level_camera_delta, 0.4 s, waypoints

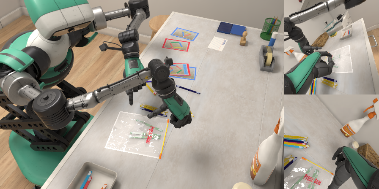R 111 725 649, -24 97 0, 93 23 -29, 69, tips -1 -28 113, 17 70 108, 6 44 74, -10 41 66, -21 39 60. L -27 739 805, 4 97 -23, -20 23 95, 0, tips 32 -78 94, 29 -109 121, 6 -40 64, -10 -38 58, -22 -38 55. Camera 821, 1 68 74, 100 -2 0

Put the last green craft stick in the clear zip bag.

done
